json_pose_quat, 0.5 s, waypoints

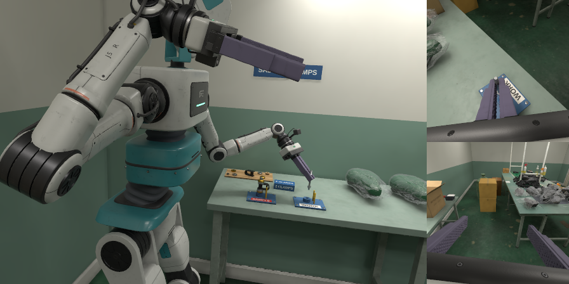R 398 -379 1303, 96 -1 -29, -4 -99 -11, 128. L 552 424 861, 63 -33 -70, -46 -89 0, 6. Base. Camera 376 -888 1285, -20 95 -22, 98 21 5
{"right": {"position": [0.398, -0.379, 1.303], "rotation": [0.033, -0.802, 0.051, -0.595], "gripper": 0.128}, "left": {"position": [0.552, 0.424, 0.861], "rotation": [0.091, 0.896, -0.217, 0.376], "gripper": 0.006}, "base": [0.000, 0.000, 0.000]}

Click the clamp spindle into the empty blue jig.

{"left": {"position": [0.548, 0.422, 0.837], "gripper": 0.000}}
